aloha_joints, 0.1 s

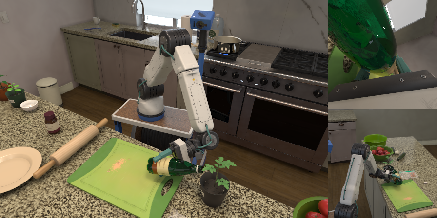R joints -49 34 111 -86 81 -113, 772 248 76, 76 -62 -17, -1 -28 96, 61. Camera 1340 489 716, -79 -31 -53, -37 93 0
[-0.850, 0.585, 1.940, -1.501, 1.406, -1.968, 0.55]

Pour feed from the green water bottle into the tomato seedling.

[-0.863, 0.605, 1.912, -1.507, 1.455, -2.034, 0.52]
